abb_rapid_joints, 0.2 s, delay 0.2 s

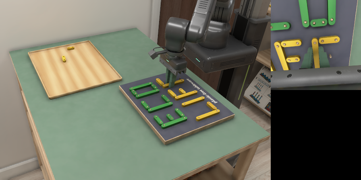R joints -42 41 96 0 43 37, 441 259 34, 0 -1 -100, 9 -100 1, 13. Torso joints 470. Base. Camera 932 1029 654, -33 -74 -59, -92 39 3
MoveAbsJ [-42.4,41.5,95.8,-0.4,42.8,37.5], vmax, fine, tool0;
g_MoveTo 12.8;
Set_torso [470.3];
Set_base [0.0,0.0,0.0];

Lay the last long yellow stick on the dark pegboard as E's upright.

MoveAbsJ [-42.4,41.4,95.8,-0.4,42.9,37.4], vmax, fine, tool0;
g_MoveTo 23.8;
Set_base [-0.1,0.0,0.0];
